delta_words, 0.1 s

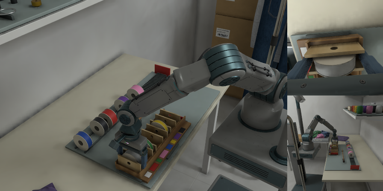R -59 833 780, -1 100 0, -85 -1 53, 96. Base. Camera 897, -1 57 82, 100 2 0

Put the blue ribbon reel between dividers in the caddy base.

R right 1 up 10 near 1 tipaway 0
